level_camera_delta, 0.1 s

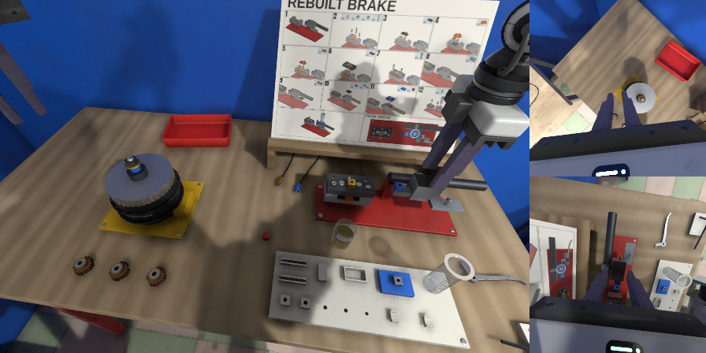R 330 352 328, 2 100 0, -15 0 -99, 43. L -342 196 307, -18 97 19, 71 -1 71, 20. Base. Head 0 48. Camera 483, 0 74 67, 100 0 0

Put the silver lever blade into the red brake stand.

R502493496500499500487 B500500500 E500500
